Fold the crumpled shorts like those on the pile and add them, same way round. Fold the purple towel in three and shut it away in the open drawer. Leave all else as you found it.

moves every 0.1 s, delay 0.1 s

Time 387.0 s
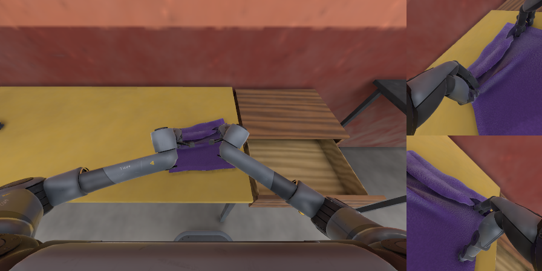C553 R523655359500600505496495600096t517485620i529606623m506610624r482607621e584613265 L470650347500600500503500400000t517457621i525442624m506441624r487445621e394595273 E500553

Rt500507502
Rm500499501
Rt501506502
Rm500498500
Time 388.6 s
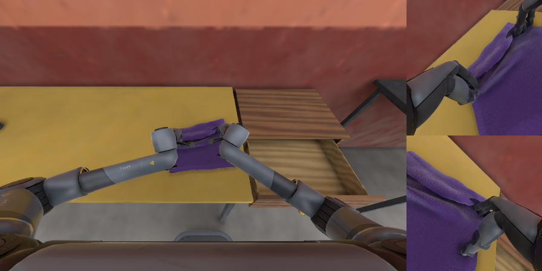C553 R523655359500600505495495600095t518493623i529606624m506604625r482604622e584612265 L470650347500600500503500400000t517457621i525442624m506441624r487445621e394595273 E500553

R500491500499499500500t499498500i500501500m500498500r500500499
R500491500499499500500t499499501i500499500m500498500r500496499
R500493501t499498501i500498500m500500501r500497500
R500497500499500500500t500502500i500499500m500499500r500499500
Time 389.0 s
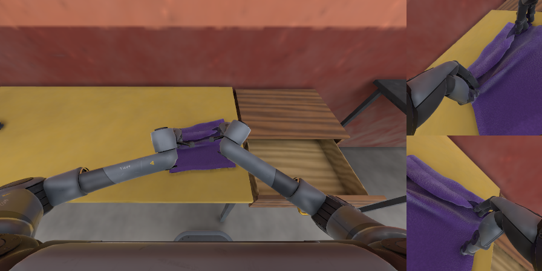C553 R523651359500600503494497600090t517494623i529602625m506599625r482602621e585612266 L470650347500600500503500400000t517457621i525442624m506441624r487445621e394595273 E500553

R500499499499499500500t500504500i500495500m500497500r500496500
R500500499t500505501i500498501m500499500r500494500
R500500499t500497500i500501500r500499500
R500500498t500500499i500496500m500496500r500496500
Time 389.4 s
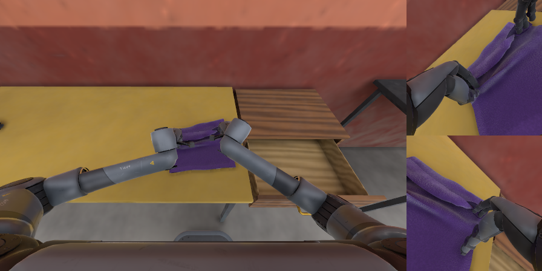C553 R523650359500600502494498600084t517497624i528598625m506597625r483597621e585611266 L470650347500600500503500400000t517457621i525442624m506441624r487445621e394595273 E500553

R499500498t500505499i499491499r500495500
R500500498499499500500t500508499i499491499m500495499r501494500
Rt500509500i499492500m500496500r500495500
R500500500t500505500i500495500m500495500r500495500
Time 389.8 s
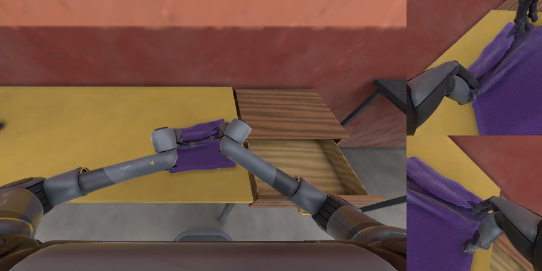C553 R523651358500600502493498600074t517501624i528590625m506593625r483592621e585612266 L470650347500600500503500400000t517457621i525442624m506441624r487445621e394595273 E500553

R499502500t500505500m500495500r500495500
R499504500t500504500i500498500m500495500r500496500
R500505500t500502500m500499500
R501505500t500509500i500494500m500497500r500498500
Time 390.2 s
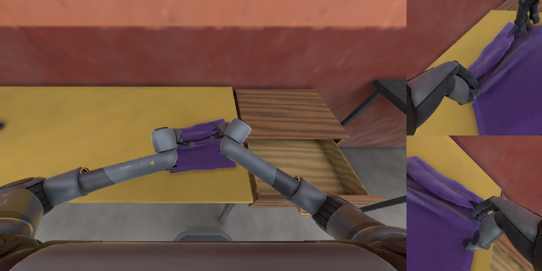C553 R523651358500600501493499600062t517508624i527585625m506588625r484586621e585612266 L470650347500600500503500400000t517457621i525442624m506441624r487445621e394595273 E500553

R500504501t500501500i500499500
R500504501t500505500i500497500m500497500
Rt500497500i500502500m500499500
hold
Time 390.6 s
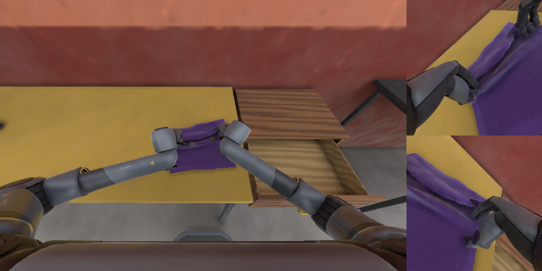C553 R523653358500600501493499600055t517512624i527582625m506585625r484584621e585612265 L470650347500600500503500400000t517457621i525442624m506441624r487445621e394595273 E500553

hold
R500500500
hold
R500501500
R500502500
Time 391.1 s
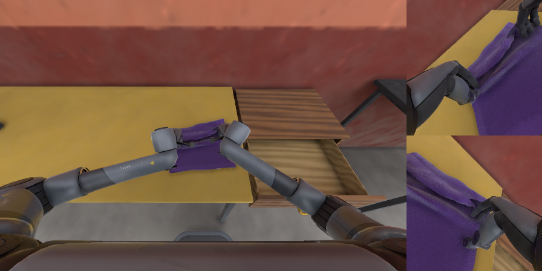C553 R523654358500600501493499600057t517510624i527583625m506584625r484584621e585612265 L470650347500600500503500400000t517457621i525442624m506441624r487445621e394595273 E500553

R500503500
R500504500
R500504500
R500504499
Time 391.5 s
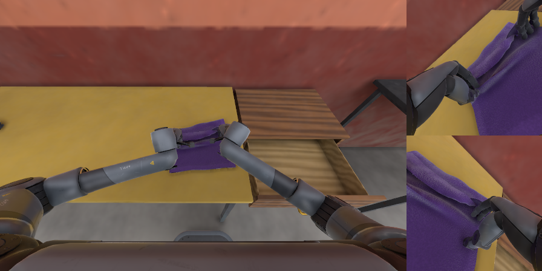C553 R523655359500600501493499600058t517509624i527583625m506584624r484584621e584612265 L470650347500600500503500400000t517457621i525442624m506441624r487445621e394595273 E500553

Ri500501500
Rt500501500i500499500m500499500r500499500
Rt500506500i500497500r501494500
R500504500t501515499i499492500m500496500
Rt501525496i499487498m500493499
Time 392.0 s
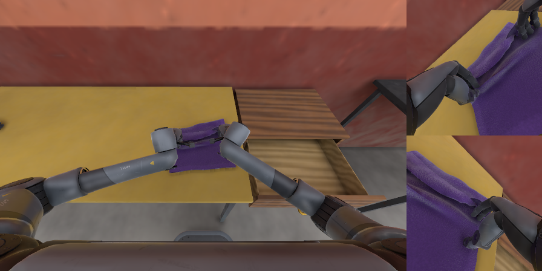C553 R523655359500600502493498600055t517511624i527582625m506584624r484581621e584612265 L470650347500600500503500400000t517457621i525442624m506441624r487445621e394595273 E500553

Rt502524496i499487498m500491499r500496500
Ri499489498m500491499r501493500
Rt500503500i500494500m500493500r501491500
Rt499497501i500497500r501492500
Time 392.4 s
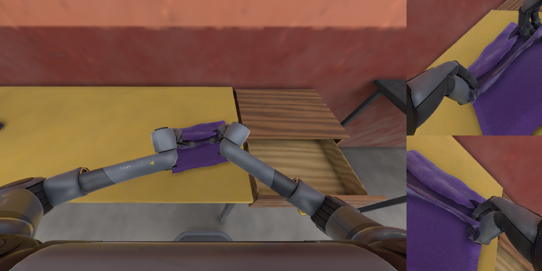C553 R523655359500600502493498600019t518535620i526569623m506573623r485574621e584612265 L470650347500600500503500400000t517457621i525442624m506441624r487445621e394595273 E500553

R500503498t499494502i500499501r501494500
R500504498t499494502m500498501r500495500
R500504499t499495502i500500501
Rt500495501
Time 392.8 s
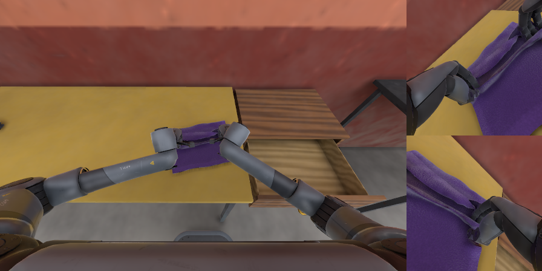C553 R523655359500600502493498600021t517531622i525568624m506570624r486566621e584612265 L470650347500600500503500400000t517457621i525442624m506441624r487445621e394595273 E500553

Rt500497501r500498500
Rt500496501i500502500r500501500
Rt500492501i500505500m500504500r499506500
Rt500489501i501508500m500506500r499510500
Rt500489501i501508501m500507501r499510500
R501504499t500489501i501507501m500506501
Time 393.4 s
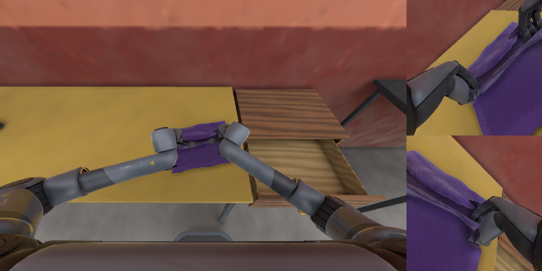C553 R523655359500600502493498600029t517526623i526571624m506572624r485570621e584612265 L470650347500600500503500400000t517457621i525442624m506441624r487445621e394595273 E500553

Rt499490501
Rt499492501i500504500
R500504499t500498501i500501500r500499500
Rt500505500i500498500m500499500r501494500
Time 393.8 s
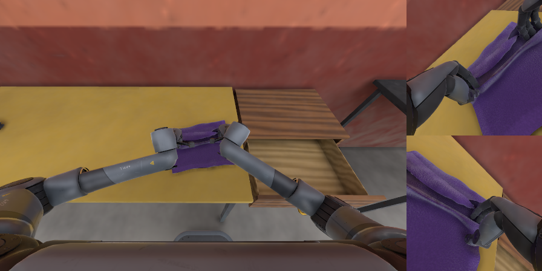C553 R523655359500600502493498600043t517517624i526577625m506577624r485577621e584612265 L470650347500600500503500400000t517457621i525442624m506441624r487445621e394595273 E500553

Rt501514498i499492499m500497499
Rt502523495i499488498m500494499
Rt502524493i499487497m500493498r500498500
Rt502519494i499488497m500492499r500497500
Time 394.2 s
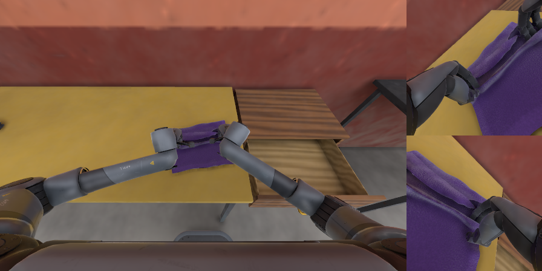C553 R523655359500600501493499600027t517528622i526570624m506574624r485571621e584612266 L470650347500600500503500400000t517457621i525442624m506441624r487445621e394595273 E500553

Rt501508498i499492499r500495500
Rt500500501i500497500m500498501
R500503499t500498502m500499501r500496500
R501504499t500496502i500499501r500497500
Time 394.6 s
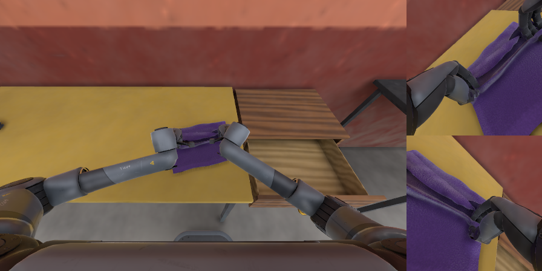C553 R523655359500600502493498600011t517538620i525564623m506568623r486566621e584612265 L470650347500600500503500400000t517457621i525442624m506441624r487445621e394595273 E500553

Rt500495502i500500501r500497500
Rm500500501
Rt500496501r500498500
Rt500496501i500501500r500499500
Rt500494501i500503500r500503500
Rt499492502i500504501m500501501r499506500
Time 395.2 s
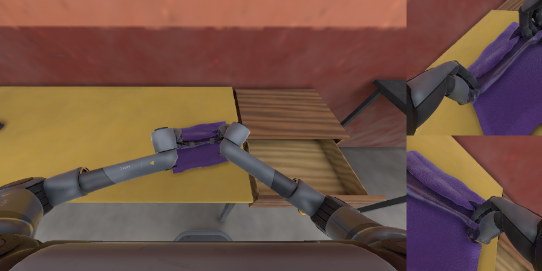C553 R523655359500600502493498600015t517533622i525564624m506567624r486562621e584612265 L470650347500600500503500400000t517457621i525442624m506441624r487445621e394595273 E500553

Rt499495502i500502501m500500501r500503500
Rt500499500r500497500
Rt500505499i500497500m500498500
R500505499t501514496i499492498m500496499r500496500
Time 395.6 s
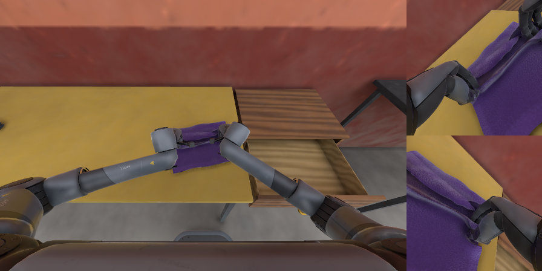C553 R523655359500600502493498600019t517531623i525566625m506567625r486564621e584612265 L470650347500600500503500400000t517457621i525442624m506441624r487445621e394595273 E500553

R500504499t502522493i499488496m500493498
Rt503524490i499486495m500493497r500498500
Ri499488496m500493498r500498500
R501504499r500498500
